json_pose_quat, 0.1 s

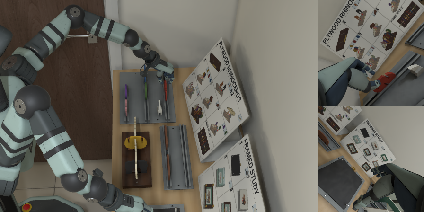R 454 -307 258, 0 0 -100, 100 0 0, 81, tips 13 -10 103, 18 89 104, 3 90 105, -11 90 102. L 609 377 98, 1 -1 -100, -100 0 -1, 10, tips 13 -23 104, 13 -55 105, 5 -37 63, -8 -34 56. Base. Camera 473 -968 1522, 5 65 -76, 100 -7 1
{"right": {"position": [0.454, -0.307, 0.258], "rotation": [0.001, -0.707, -0.707, 0.001], "gripper": 0.081, "thumb": [0.013, -0.010, 0.103], "index": [0.018, 0.089, 0.104], "middle": [0.003, 0.090, 0.105], "ring": [-0.011, 0.090, 0.102]}, "left": {"position": [0.609, 0.377, 0.098], "rotation": [0.001, 0.706, -0.708, 0.005], "gripper": 0.010, "thumb": [0.013, -0.023, 0.104], "index": [0.013, -0.055, 0.105], "middle": [0.005, -0.037, 0.063], "ring": [-0.008, -0.034, 0.056]}, "base": [0.000, 0.000, 0.000]}

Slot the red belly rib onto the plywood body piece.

{"right": {"position": [0.455, -0.307, 0.258], "rotation": [0.001, -0.707, -0.707, 0.000]}, "left": {"position": [0.610, 0.376, 0.088], "thumb": [0.013, -0.022, 0.104], "middle": [0.005, -0.037, 0.062], "ring": [-0.008, -0.034, 0.055]}}
